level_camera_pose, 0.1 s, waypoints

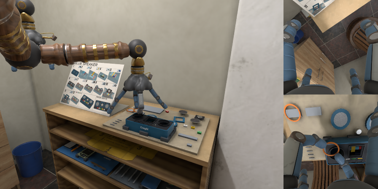R -15 300 718, 2 100 2, 20 2 -98, 38, tips 0 -29 163, 135 0 167, 0 30 163, -134 0 167. L -568 111 873, 0 100 0, 95 0 -30, 195, tips 0 110 179, 110 0 179, 0 -110 179, -110 0 179. Camera 373, 0 29 96, 100 -1 0
R496575429502600502520502402038t500500500i500500500m500500500r500500500 L358528468500600500595500470195t500500500i500500500m500500500r500500500

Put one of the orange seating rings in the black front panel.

R496577421500600500519500402024t500504498i505500496m500495497r502500502
